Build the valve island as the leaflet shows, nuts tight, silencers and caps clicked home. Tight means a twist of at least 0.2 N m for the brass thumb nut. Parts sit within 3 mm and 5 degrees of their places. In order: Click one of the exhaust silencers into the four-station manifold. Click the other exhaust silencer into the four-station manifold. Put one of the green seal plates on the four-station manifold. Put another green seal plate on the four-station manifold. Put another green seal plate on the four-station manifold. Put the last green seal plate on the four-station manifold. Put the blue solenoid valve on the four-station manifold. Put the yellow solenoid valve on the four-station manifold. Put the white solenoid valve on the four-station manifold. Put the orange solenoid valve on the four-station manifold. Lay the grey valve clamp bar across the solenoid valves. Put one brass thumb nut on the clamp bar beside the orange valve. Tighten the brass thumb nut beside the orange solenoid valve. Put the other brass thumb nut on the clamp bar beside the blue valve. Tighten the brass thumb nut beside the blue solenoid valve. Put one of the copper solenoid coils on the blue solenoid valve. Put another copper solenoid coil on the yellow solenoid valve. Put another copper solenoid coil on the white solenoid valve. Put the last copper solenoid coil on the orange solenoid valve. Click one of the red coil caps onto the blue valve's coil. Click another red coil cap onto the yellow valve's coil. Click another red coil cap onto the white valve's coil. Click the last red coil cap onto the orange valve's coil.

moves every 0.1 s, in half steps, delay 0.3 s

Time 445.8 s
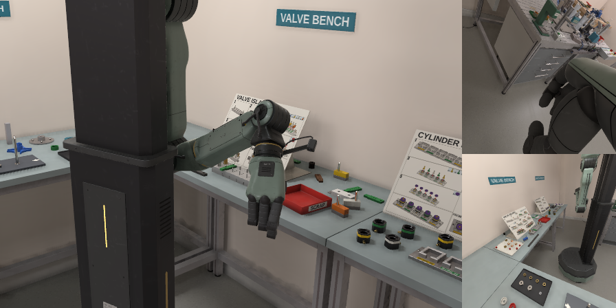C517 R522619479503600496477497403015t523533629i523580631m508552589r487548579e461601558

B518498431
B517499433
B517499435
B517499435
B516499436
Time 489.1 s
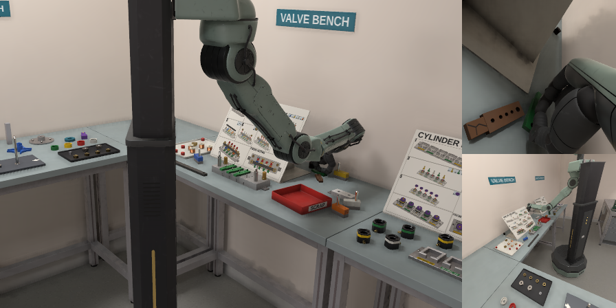C517 R596663699508598519443489581000t522548628i525562629m508554576r487552568e550609608

R504508491500506498500
R509508484499514496500
R511508477503518493500
R513508473506522490500
R511508475509522484500
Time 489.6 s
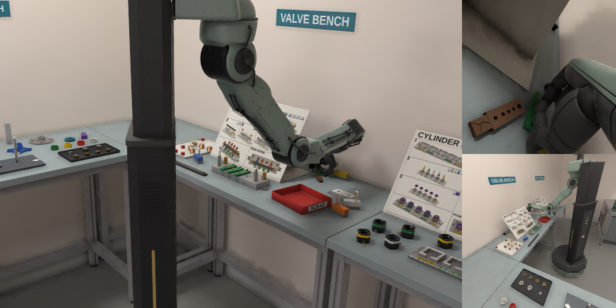C517 R597663698510598518448490585000t522548628i525562629m508554576r487552568e548612606

R507510478511518475500
R504510481510516471500
R504510479509514474500
R507510474504512483500
R511510467500512492500t501504499i500497499m500501498r500501498
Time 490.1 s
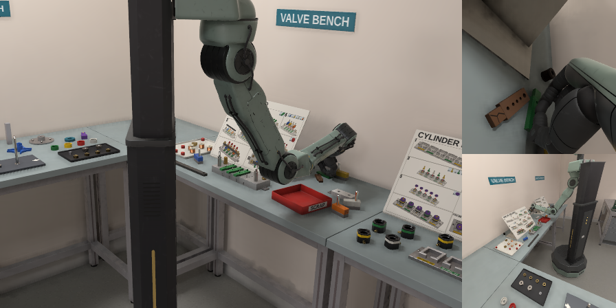C517 R600662692531592523462489592000t522548628i525562629m508554576r487552568e536624595

R512510463499510496500t500501500i500499500m500500501r500500501
R511510459498506498500m500499504r500499503
R507510456t501500499i501499500m500499505r500498504
R504510454498502500500m500499504r500498503
R503510456i500499500r500499502
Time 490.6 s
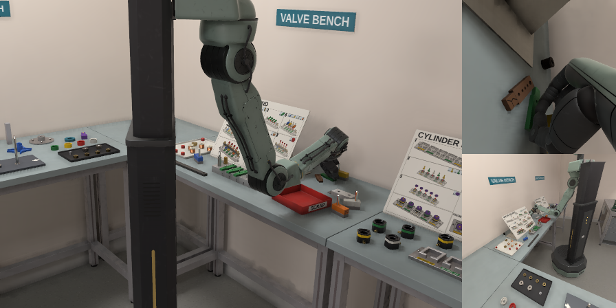C517 R603662684541589522470490595000t522548628i525563630m508553577r487552569e530628588

R505510458t500501500m500500502r500500502
R508510459497500505500
R511510459494500510500r500500501
R513510458493500514500
R515510458492500518500
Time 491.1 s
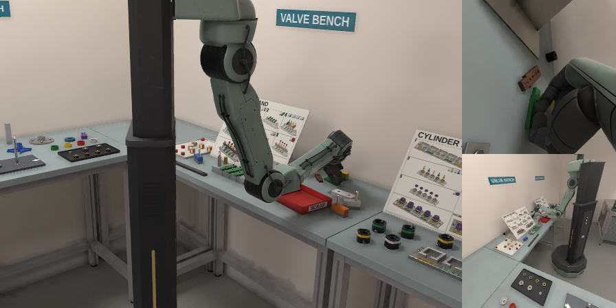C517 R604662673540589521471491595000t522547628i525563629m508553582r487550573e528631583

R516510460491498523500
R517510464489498525500
R516510468489500523500t501504499i501497500
R513508475492500520500t501506498i501495499m500500498r500500498
R509502484i501494499m500500497r500501497
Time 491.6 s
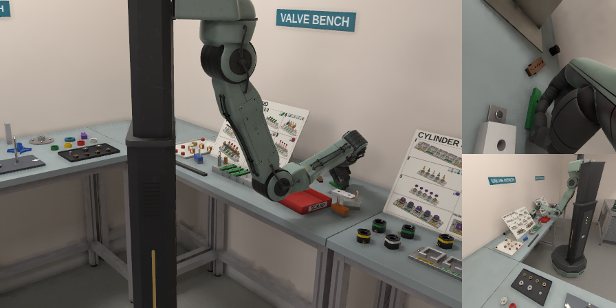C517 R607663662524596515471492595000t522547628i525563629m508553582r487550573e535628583

R503494493m500500496r500501497
R500484498498500500500i500495498r500501497
R500478500m500501497
R500484500t501506497
hold
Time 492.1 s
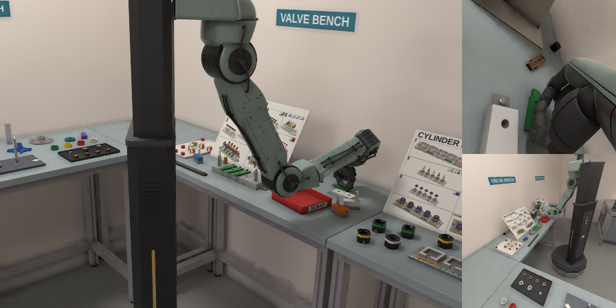C517 R608661659515598512472493596000t522548628i526561630m508553578r487551569e540626584

Rr500501499
Rt501504498i501497498m500501498r500501498
R500498500t500501499i500500499m500500499r500500499
R500492500500504500500t501497499i500505500m500500502r500499503
R500484500500510502500t500489502i498513501m500499507r500498506
R500486502498520502500t500485502i498517501m500497510r500496509
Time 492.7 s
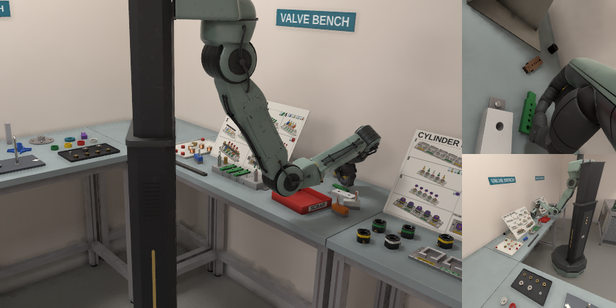C517 R608659659515598511472493596000t522547628i525562630m508555575r487552567e541625584

R500490502497530503500t500488502i498513500m500500508r500497508
R497494503497534505500t500494500m499500507r500499507
R495494505499534504500t501499499m499500505
R495496505499534504500
R497496507499534504500t500501499i500499500m500500501
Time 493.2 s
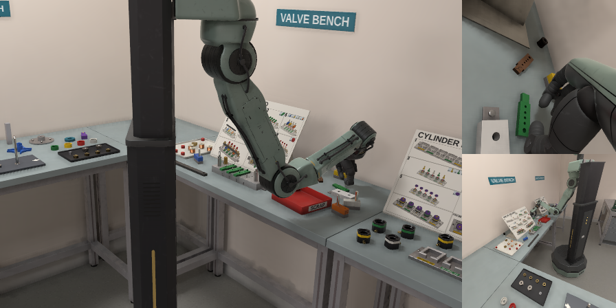C517 R608656659514599507493494600015t522532630i523580630m508553586r487548578e537627583

R495498507499534504500
R495498505499534504500
R495498505499534504500
R495500505500534502500
R495502505500534502500
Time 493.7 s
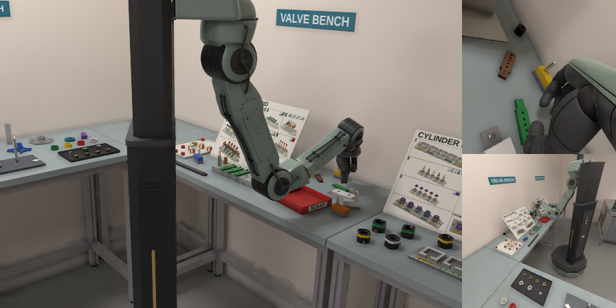C517 R607655660510599501526496596014t522533629i523580630m508552589r487548580e532629583

R495502505501534504500
R495500505501536504500
R495502505501536504500
R495502505501534504500
R495502505501534504500
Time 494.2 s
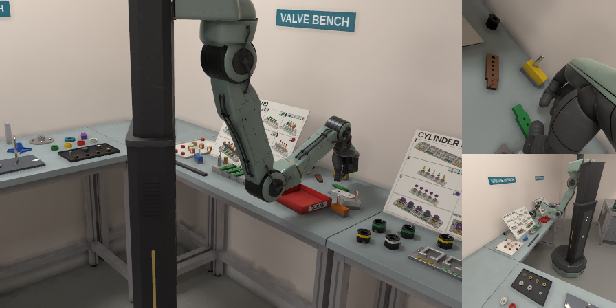C517 R606656662506600499557497582014t522533629i523580630m508552589r487548580e527631584

R495502505501534504500
R497502505503532503500
R497500505503530503500
R497500503501526504500
R498500502500514502500
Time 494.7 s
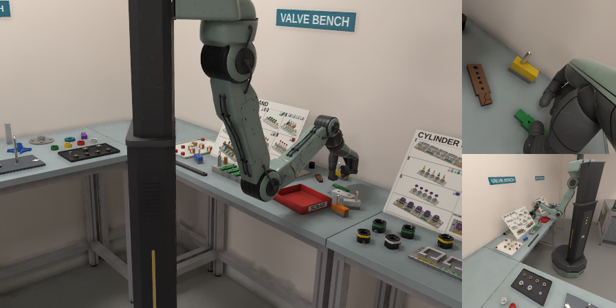C517 R604656663502600500581499559014t522533629i523580630m508552589r487548580e524631586

R498502500500504500500
hold
R500500500
R500502502
R496518509
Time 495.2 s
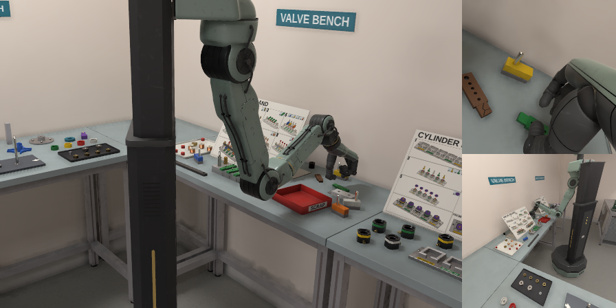C517 R604656663500600500587500548014t522533629i523580630m508552589r487548580e524631587

R491534514
R492540512
R495536507
R498522502500500500500
hold
hold
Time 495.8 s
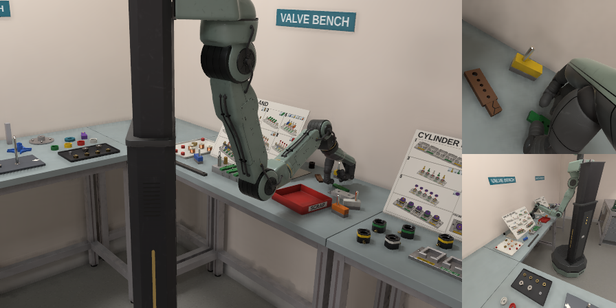C517 R602664666500600500587500549014t522533629i523580630m508552589r487548580e522631587

Rt500501500i500499500
Rt500504500i500496501
Rt500504500
Rt500504500i501496500
Ri501495500
Ri501495500
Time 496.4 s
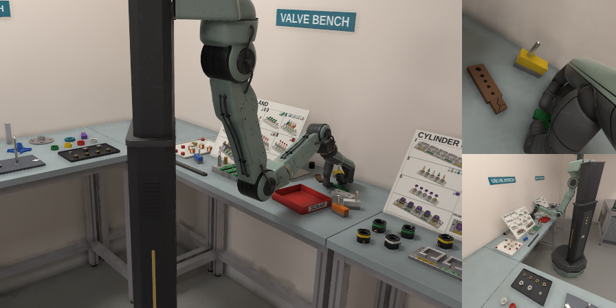C517 R602665666500600500587500549010t522536629i523577630m508552589r487548580e522631586

Rt500502500i500496501
Rt500502500i500496501
Rt500499500i500499500
Rt500501498i500498498m500500498r500500498
Rt501505497i501496497m500500496r500500496
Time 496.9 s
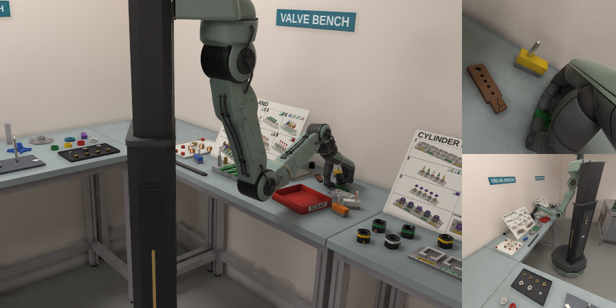C517 R602665666500600500587500549004t522539629i524571631m508552589r487548580e522631586

Rt501506497i501495497
Rt501507498i501494498m500500496r500500496
Rm500500496r500500497
Rm500500496r500500497
Rm500500496r500501497
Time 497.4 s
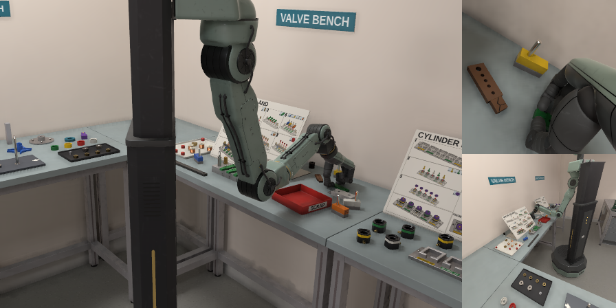C517 R602665666500600500587500549003t523539628i525570630m508552585r487548576e522631586

Rm500500496r500501497
R500500500
R500492500m500501497r500501497e500492500
R500478500e500476500
R500462500e500462500
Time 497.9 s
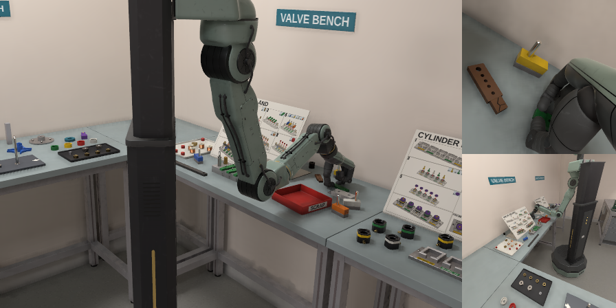C517 R602665666500600500587500549002t523540628i524570630m508552578r487549571e522631586

R500450500i501493497m500501499r500502499e500456502
R500446500e503456503
R500452500e502458502
R500460500e500460500
R500460500e500460500
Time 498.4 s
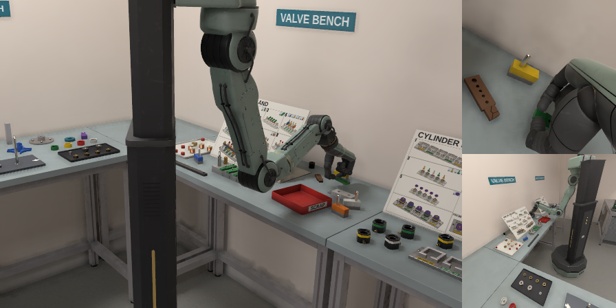C517 R602654666500600500587500549003t523539628i524570630m508554576r487552568e522622587

R500460500e500460500
R500462500e500460500
R500472500e498460498
R500486500e498474498
hold
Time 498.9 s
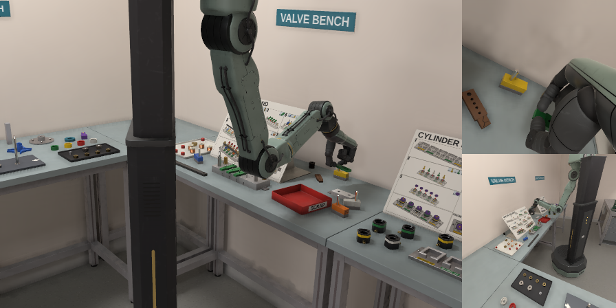C517 R602643666500600500587500549003t523539628i524570630m508554576r487552568e522611587

hold
hold
hold
R479498496500490500500
R457496491500478500500
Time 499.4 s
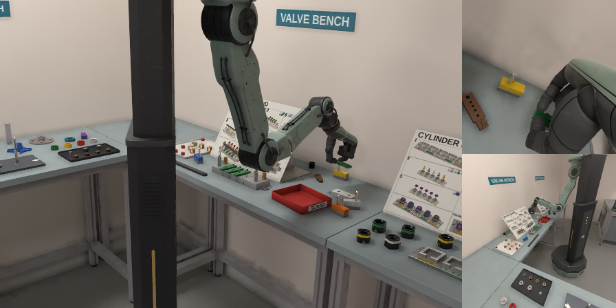C517 R602641666500600500587500549003t523539628i524570630m508554576r487552568e522607586

R440496486500470498500
R432494488500466500500
R430496487500464500500
R430496489500464500500
R430498487500464502500
